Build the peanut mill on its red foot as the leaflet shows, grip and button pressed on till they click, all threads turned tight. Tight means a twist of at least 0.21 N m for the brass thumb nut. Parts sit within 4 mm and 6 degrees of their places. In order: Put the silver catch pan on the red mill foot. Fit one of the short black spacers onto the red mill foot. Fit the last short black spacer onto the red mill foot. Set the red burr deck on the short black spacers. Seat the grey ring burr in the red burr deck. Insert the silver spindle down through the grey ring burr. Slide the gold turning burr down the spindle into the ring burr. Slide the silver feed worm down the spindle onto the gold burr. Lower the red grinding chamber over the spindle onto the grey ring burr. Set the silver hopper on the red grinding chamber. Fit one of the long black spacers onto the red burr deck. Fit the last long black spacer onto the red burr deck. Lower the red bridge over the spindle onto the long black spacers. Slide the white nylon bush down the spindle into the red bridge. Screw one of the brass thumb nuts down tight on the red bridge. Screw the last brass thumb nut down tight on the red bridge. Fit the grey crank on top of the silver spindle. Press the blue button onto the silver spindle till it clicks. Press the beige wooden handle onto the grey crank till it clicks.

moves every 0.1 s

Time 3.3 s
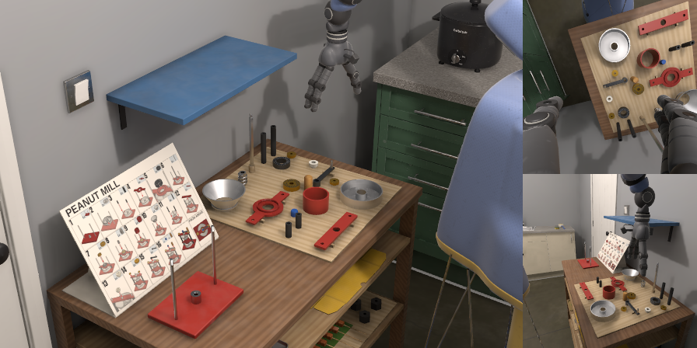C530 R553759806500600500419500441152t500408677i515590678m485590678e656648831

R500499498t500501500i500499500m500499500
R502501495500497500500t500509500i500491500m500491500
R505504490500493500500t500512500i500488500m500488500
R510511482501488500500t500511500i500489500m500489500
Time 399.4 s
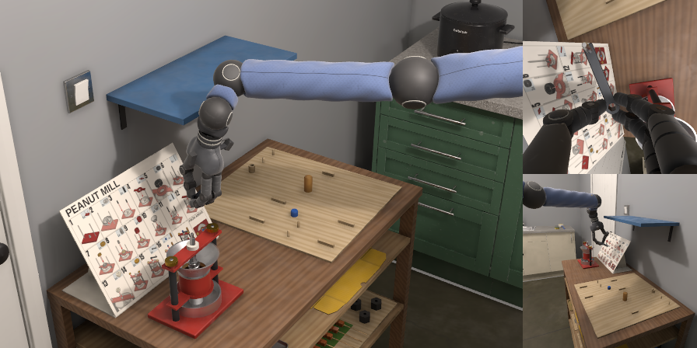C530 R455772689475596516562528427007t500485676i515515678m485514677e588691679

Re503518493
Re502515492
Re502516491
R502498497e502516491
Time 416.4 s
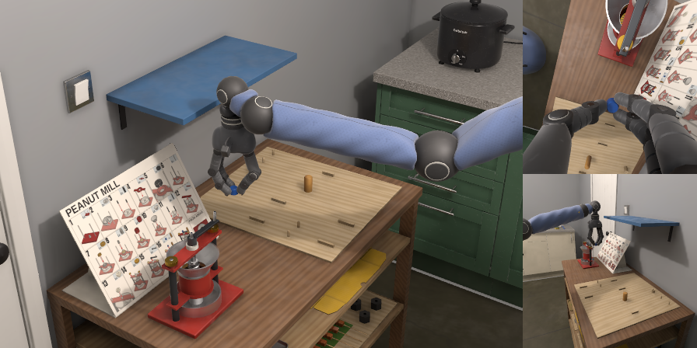C530 R480768694499600501405499530009t500484676i515516678m485517678e602730663

R468477451499500500500
R468482450
R468487448500500500500
R472496450
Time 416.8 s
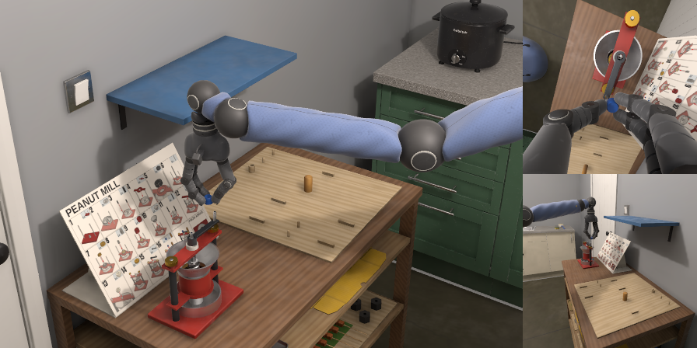C530 R464761669500600500405500531009t500484676i515516678m485517678e590716649

R477503456500500500500
R486510471
R494514484
R500510495
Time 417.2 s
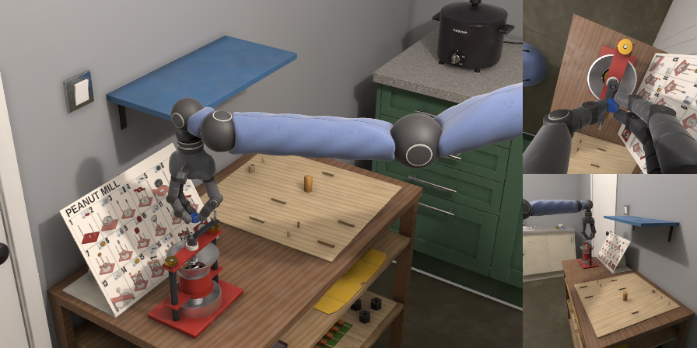C530 R458765658501600500405501531009t500484676i515516678m485517678e584707639

R502502498
hold
hold
R500501493
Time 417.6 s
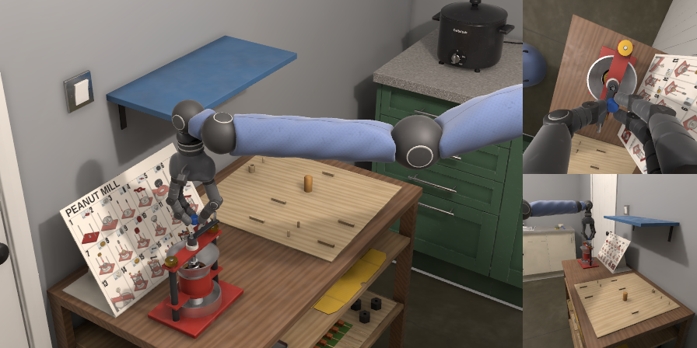C530 R458766657500600500405500531009t500484676i515516678m485517678e585708638

R497503487
R497503485
R499502488
R501501493
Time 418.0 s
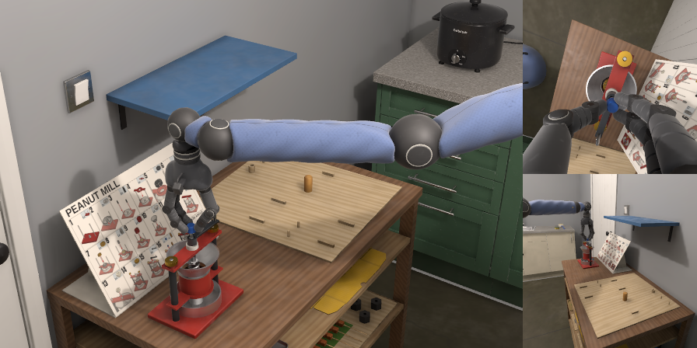C530 R456769652500600500405500531009t500484676i515516678m485517678e583706634

hold
hold
hold
R502498499
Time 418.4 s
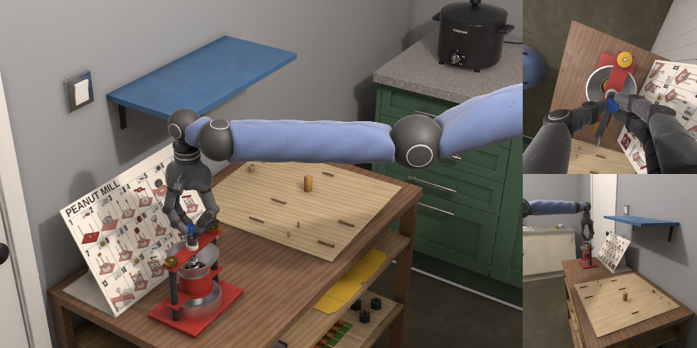C530 R456769652500600500405500531009t500484676i515516678m485517678e583706634

hold
R502499499
R502500500
R502501500
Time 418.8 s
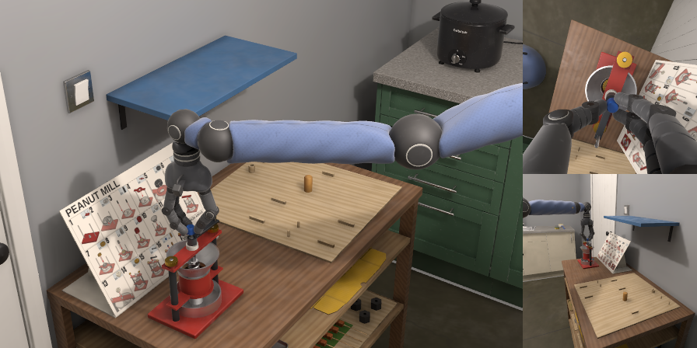C530 R456769652500600500405500531009t500484676i515516678m485517678e583705634

R503501499
R503501499
R502501499
R502501499
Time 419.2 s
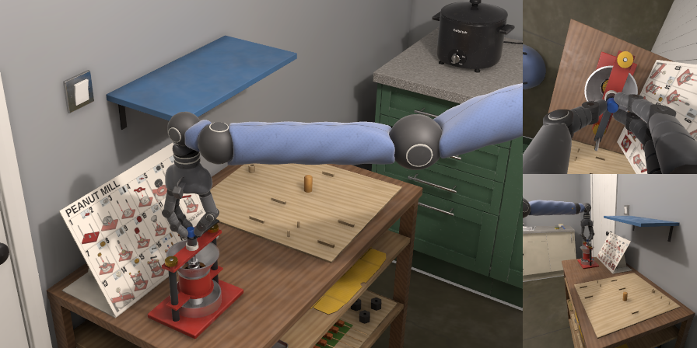C530 R456771652500600500405500531009t500484676i515516678m485517678e583706634

R503501499
R503501500
R502501500
R502501500
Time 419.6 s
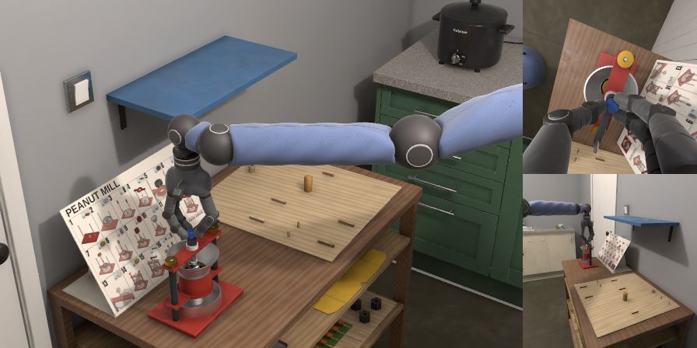C530 R456772652500600500405500531009t500484676i515516678m485517678e583706634

R503498498
R503497499
hold
R502498500
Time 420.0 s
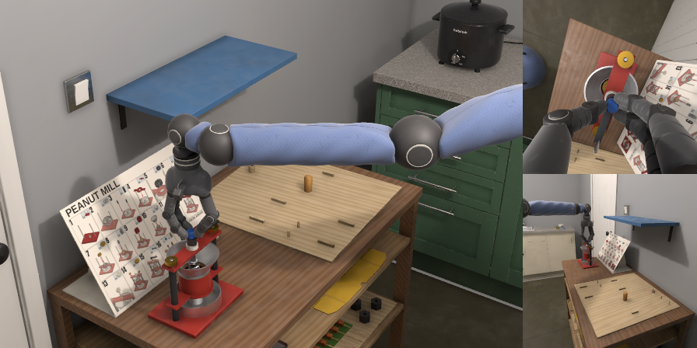C530 R456772652500600500405500531009t500484676i515516678m485517678e583706634

hold
hold
hold
Rt500516493i500488495m500486495
R503499500t500527486i500479490m500478490
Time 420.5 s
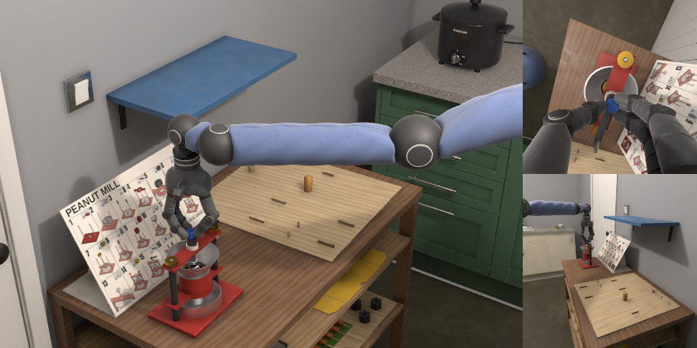C530 R456772652500600500405500531009t500485676i515516678m485516678e583706634

Rt500532482i500474487m500473487
Ri500475488
Rt500526486i500479490m500477490
Rt500521490i500483493m500481492
hold
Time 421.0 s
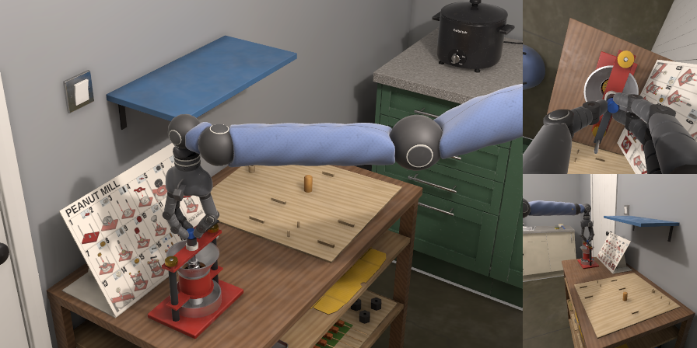C530 R456772652500600500405500531006t500486675i515515677m485516677e583706634

hold
R502500499
R502502499
R503504499t500523488i500482492m500480491
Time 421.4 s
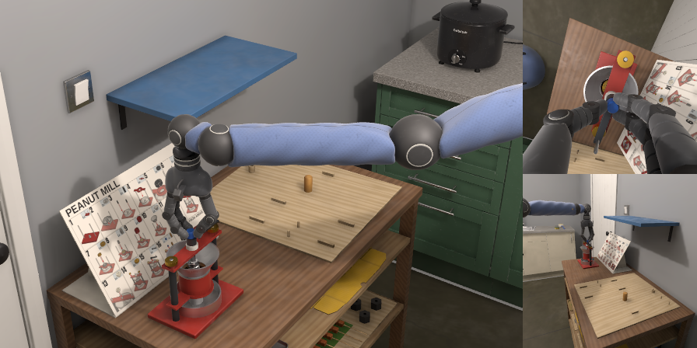C530 R456773652500600500405500531007t500486676i515515677m485515677e583705634

R503506499t500526486i500479491m500478490
R503507500t500529484i500477489m500475489
R503509500t500531483i500476489m500474488
R503510500t500530483
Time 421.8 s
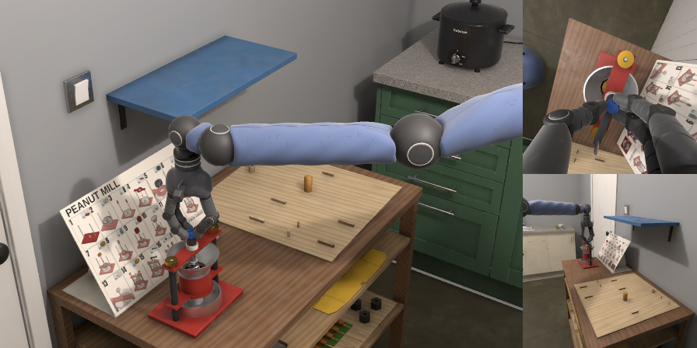C530 R456773652500600500405500531006t500486675i515514676m485515677e583705633

R503511499t500531482
hold
R503511500
hold
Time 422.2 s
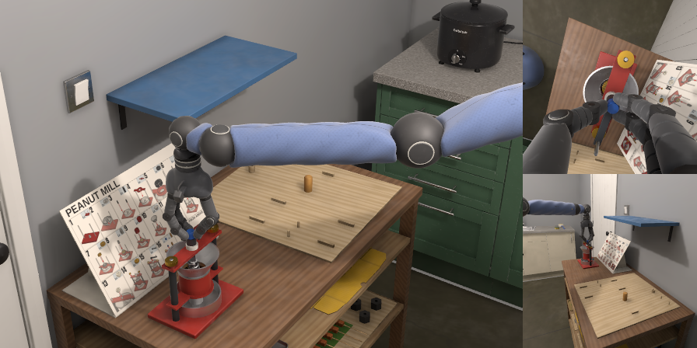C530 R456773652499600500405499531006t500486675i515514676m485515677e583705633

hold
R503504500
R503498500
R503497500
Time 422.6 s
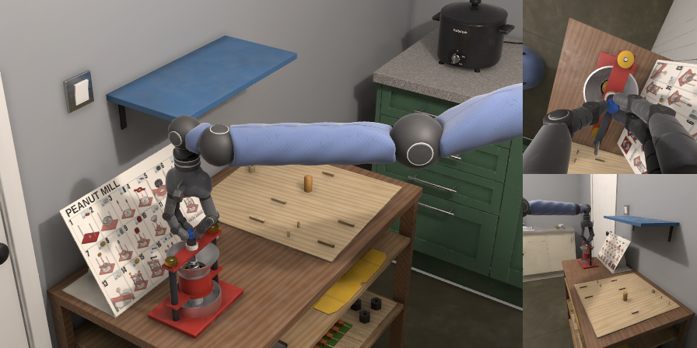C530 R456773652500600500405500531006t500486675i515514676m485515677e583705634

R503496500
hold
R503496499
hold
hold
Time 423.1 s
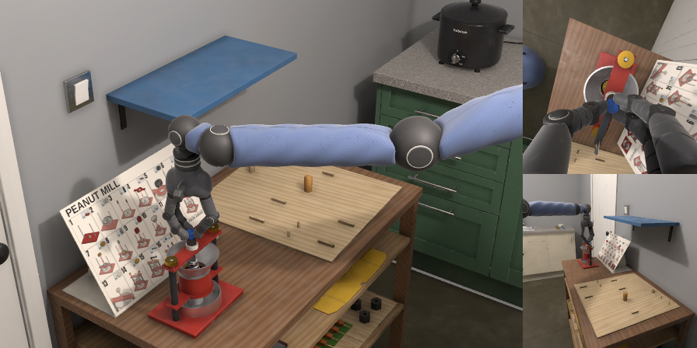C530 R456773652500600500405500531006t500486675i515515677m485515677e584706634

hold
R502498500t500516492i500488495m500487495
R502499500t500499500i500499500m500499500
Rt500499500i500501500m500501500
Rt500498500i500503500m500503500
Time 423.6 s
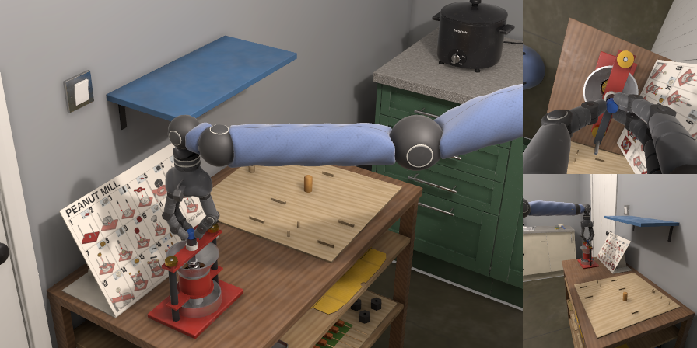C530 R456773652500600500405500531010t500483676i515515677m485516678e583706634

R503500499t500498500i500504500m500504500
R503498499t500493500i500508500m500507500
R503489500t500491500i500510501m500508500
R503478500
